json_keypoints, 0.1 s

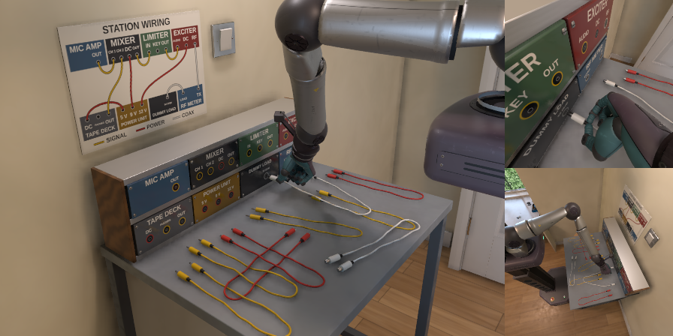R 625 -122 32, 45 34 -83, 15 -94 -31, 0, tips 17 38 106, 19 53 108, 7 45 63, -10 43 56, -22 42 50. Base. Camera -76 785 594, 61 -68 -41, -76 -65 -3
{"arm": {"points": [570.9, -162.6, 131.0, 623.6, -112.5, 35.0, 626.6, -131.4, 28.9], "thumb": [17.2, 38.4, 106.2], "index": [18.9, 52.7, 108.2], "middle": [6.7, 45.3, 62.6], "ring": [-9.9, 43.4, 55.8], "little": [-22.1, 42.2, 50.3]}, "base": [0.0, 0.0, 0.000]}

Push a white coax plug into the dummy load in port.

{"arm": {"points": [573.3, -161.5, 129.6, 628.6, -111.3, 35.2, 631.6, -130.1, 29.1], "thumb": [19.2, 47.9, 100.9], "index": [21.2, 42.6, 101.8], "middle": [6.6, 45.4, 62.7], "ring": [-10.0, 43.5, 55.9], "little": [-21.6, 41.9, 50.5]}, "base": [-0.2, 0.0, 0.000]}
